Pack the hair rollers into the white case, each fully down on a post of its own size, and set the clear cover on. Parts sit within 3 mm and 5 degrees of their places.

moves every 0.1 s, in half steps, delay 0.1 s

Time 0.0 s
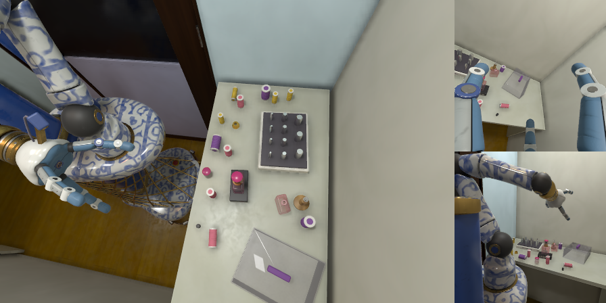C569 R432599271589530466467492406142t500418647i571541647m429541647e368568371

hold
R505502505t500506500i495497500m505497500
R512506513t500512500i490494500m510494500
R510504514t500511500i490494500m510494500
R504502507t500509499i491495499m509495499
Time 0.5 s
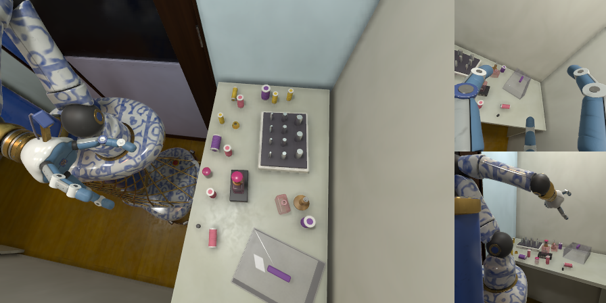C569 R434600273589530466467492406126t500429647i561535647m439535647e367569373

Rt500506500i491495500m509495500
Rt500505500i490495500m510495500
Rt500506500i490494500m510494500
Rt500507500i490494500m510494500
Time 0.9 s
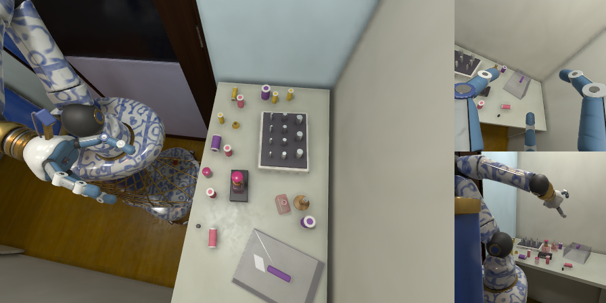C569 R434600273589530466467492406100t500438647i548528647m451528647e367569373

Rt500508500i490494500m510494500
R500502500t500508500i490494500m510494500
R498506499503500503500t500508500i490494500m510494500
R493516496507502509500t500508500i490494500m510494500
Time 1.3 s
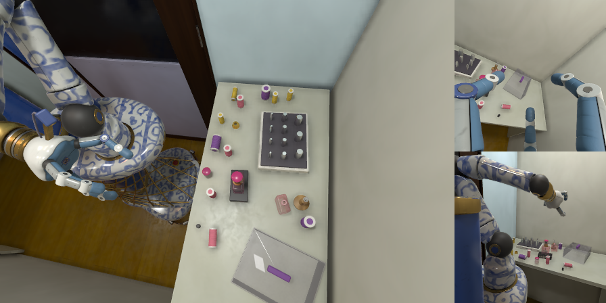C569 R434601273589531466467493406078t500447647i538522647m462522647e367569373

R487526491510502514500t500508500i489494500m511494500e499494488
R482536488514504519500t500511500i495497500m505497500e493490483
R475544484517506522500t500512500i495497500m505497500e495490481
R464552481520508528500t500512500e497488476
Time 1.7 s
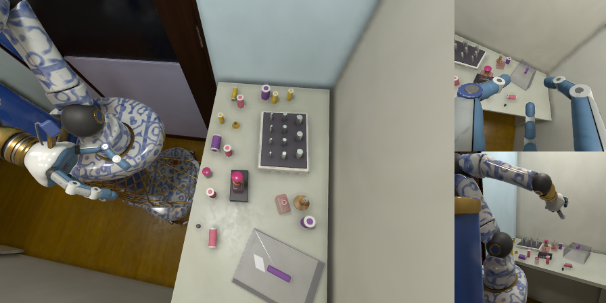C569 R430609270583546468465497406056t500459647i529517647m471517647e366567370

R454556476522512533500t500504499i492496498m508496498e498488471
R441558469521516538500t500501500i499499500m501499500e497486468
R436560464520518542500t500502500i499500500m501500500e495484462
R473550464514508542500t500511497i490494496m510494496e489480447
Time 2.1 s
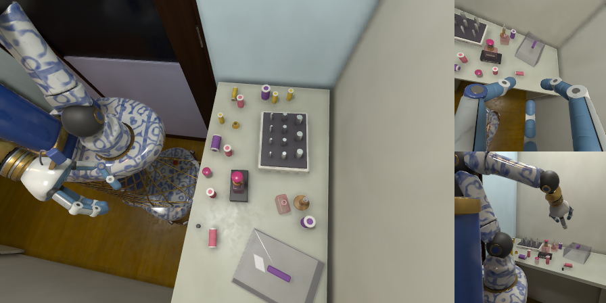C569 R417622264563571469455501411047t500465647i525515646m475515646e366564362

R542532474503490532500t500503500i502501500m498501500e483478432
R599520491495476520500t500501501e483480426
R627514508491470513500e493482425
R639512523490466509500e509486427
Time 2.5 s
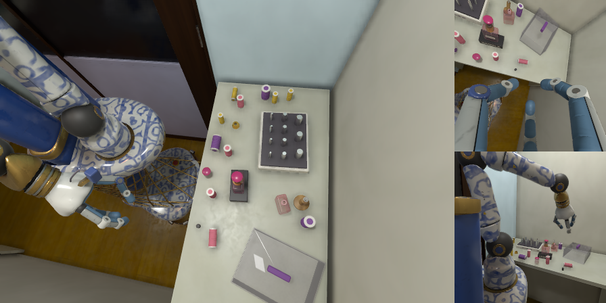C569 R433628261553581476469493405045t500469647i526515646m474515646e363559346

R653512542488464508500e524488429
R661514563487462504500e534492436
R661514586485460500500e545496446
R659514609487460497500e555500458
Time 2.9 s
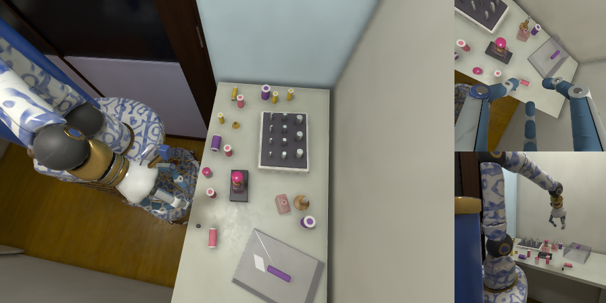C569 R467631274554582483497482402046t500469647i527516646m473516646e371558332

R653514631486460496500
R642514651488458493500
R628514666491458490500
R610514677492460488500e563508509
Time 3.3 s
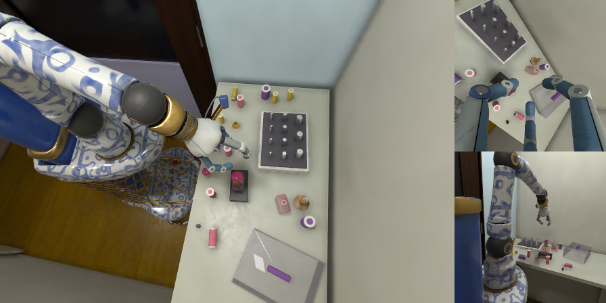C569 R498635305560580493525473407046t500469647i527516646m473516646e385559328

R589514683494462487500e556510522
R568514682497464488500e549512528
R550512671499466490500e544512529
R535512661499470490500
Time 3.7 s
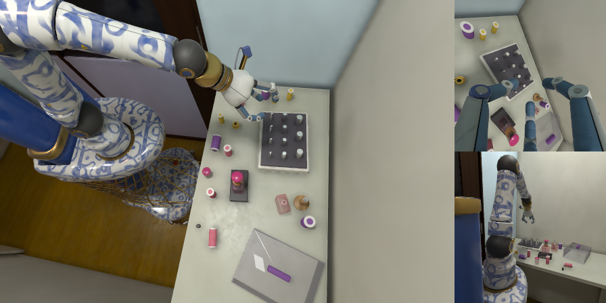C569 R515638347566574508548467419046t500469647i527516646m473516646e397561333

R519512642502474491500
R509510620502478493500
R503506591502482493500
R499504565501488496500
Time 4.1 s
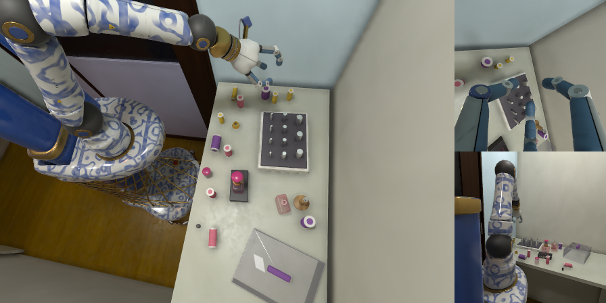C569 R517640370568571518557465426046t500469647i527516646m473516646e402563339

R498502538501492498500
hold
hold
hold
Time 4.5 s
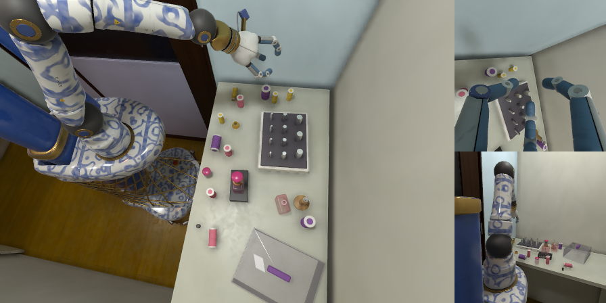C569 R516640375568571520559464427046t500469647i527516646m473516646e403563340

R500500500
hold
R494508500
R486518502
R473532501501498502500
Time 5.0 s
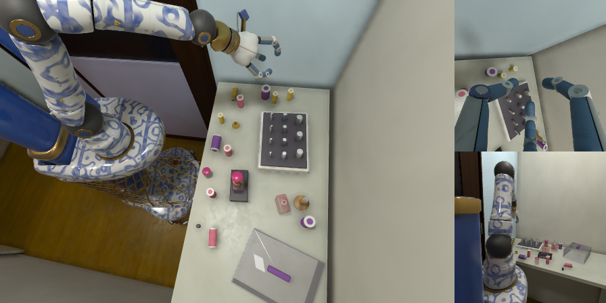C569 R515642375568570521559464427046t500469647i527516646m473516646e402563340

R463548502
R452562501499498502500
R443572504499496502500
R439578505499496502500
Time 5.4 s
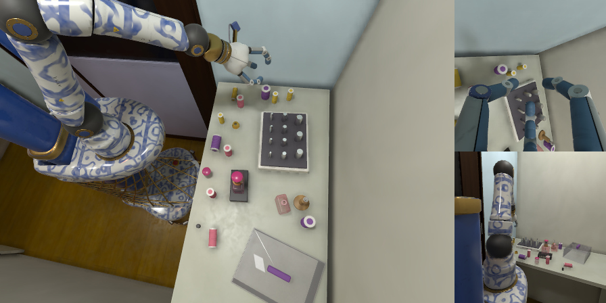C569 R505655375566572522561465429046t500469647i527516646m473516646e401563341

R440578502499496502500
R441578504499496502500
R443576504501496504500
R451566503501496504500
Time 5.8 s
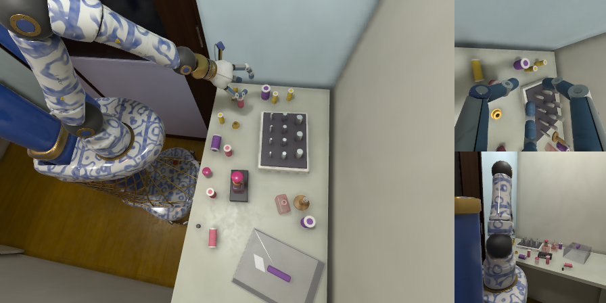C569 R493670376565572523563465431046t500469647i527516646m473516646e403564343

R461552503499496502500
R471534502
R484520500500498500500
R492510500
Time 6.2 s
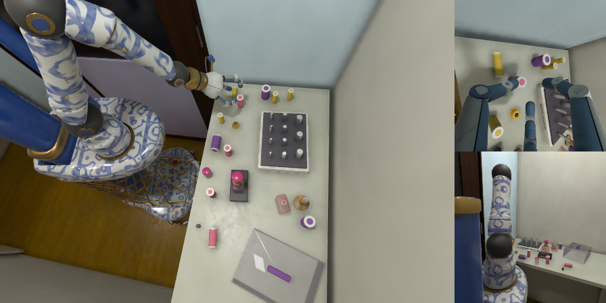C569 R485681376564573525565466432046t500469647i527516646m473516646e406566345

hold
hold
hold
R509510502
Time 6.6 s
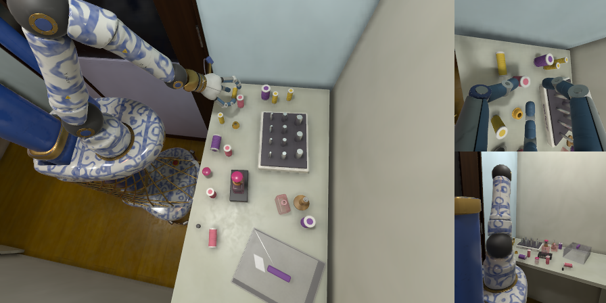C569 R485681376564573525565466432046t500469647i527516646m473516646e406566345

R516522504
R522530504
R523532506
R521532509
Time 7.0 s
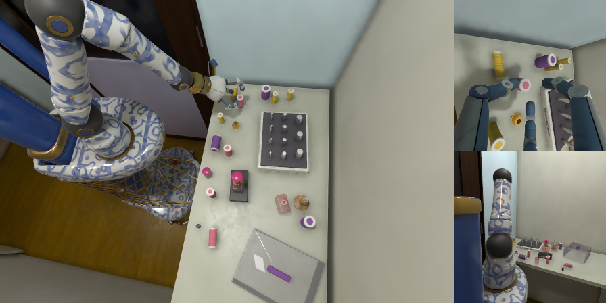C569 R489687378563573525565466432046t500469647i527516646m473516646e413570348

R519530509t500503500i498499500m502499500
R514522504t500503500
R509514502t500505499i495497499m505497499
R505506503t500505500i497498500m503498500
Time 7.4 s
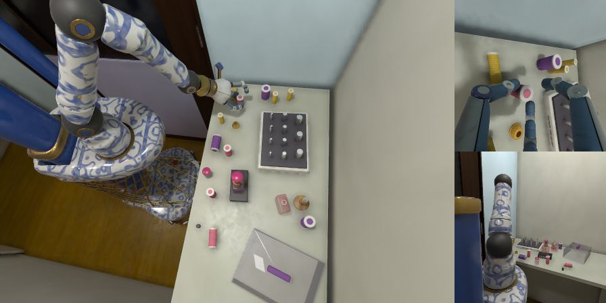C569 R493692379563573525565466432041t500473647i525514646m475514646e419574350

Rt500505500i493496500m507496500
R501500502t500505500i497498501m503498501
Rt500505500i496498500m504498500
Rt500501500m501499500
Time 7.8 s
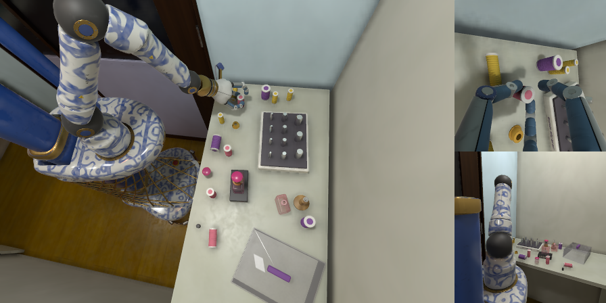C569 R493693379564573525565466432030t500478647i520511647m479513647e419574350

Rt500503498i496498498m505496497
R499498498t500504498i496497498m507495497
R500490500t500506498i496497498m507494497
R500478500m505494498
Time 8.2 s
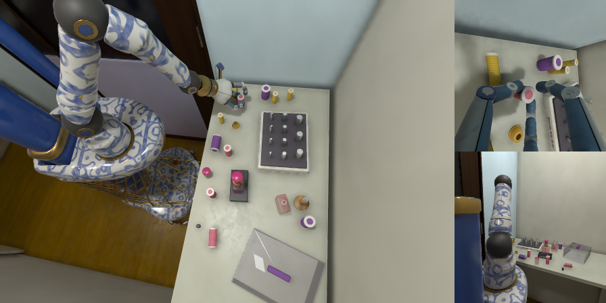C569 R493692379564573525565466432026t500478647i516509645m481513646e419574350

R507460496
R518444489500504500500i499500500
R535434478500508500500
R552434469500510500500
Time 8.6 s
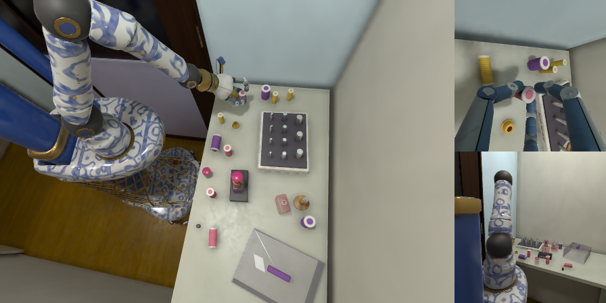C569 R497681377564573523563466430025t500478647i514508644m481513647e412569346

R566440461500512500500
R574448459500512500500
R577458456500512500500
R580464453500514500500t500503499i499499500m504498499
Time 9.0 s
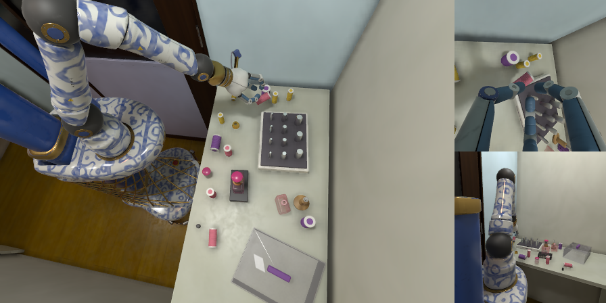C569 R515668366566573516556466424018t500483645i514508644m485508645e413569342

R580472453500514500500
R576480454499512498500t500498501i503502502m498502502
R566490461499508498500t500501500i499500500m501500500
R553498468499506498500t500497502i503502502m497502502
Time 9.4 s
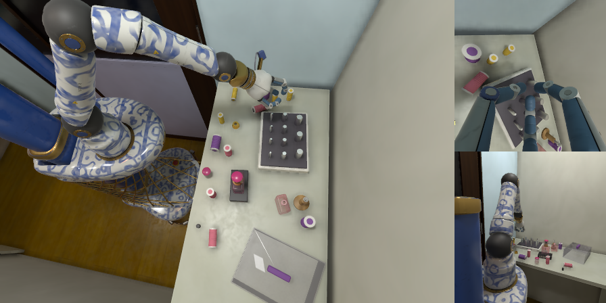C569 R529665358567574512551466421018t500483645i515509645m485508645e421573340

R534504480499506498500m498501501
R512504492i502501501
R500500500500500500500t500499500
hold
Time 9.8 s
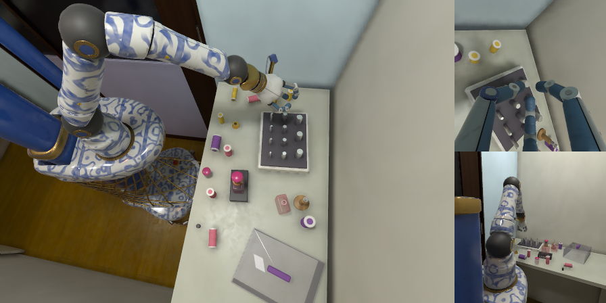C569 R533665355567573510549466419022t500481647i516510646m484509646e424575339

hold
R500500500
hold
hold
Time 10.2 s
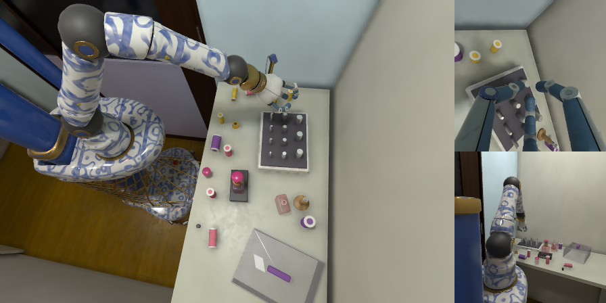C569 R534665355567573510549466419022t500481647i516510646m484509646e424575339

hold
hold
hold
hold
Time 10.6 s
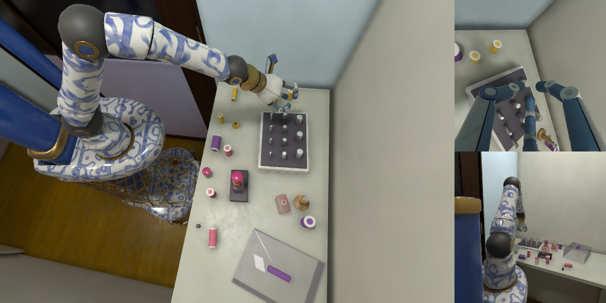C569 R534665355567573510549466419022t500481647i516510646m484509646e424575339

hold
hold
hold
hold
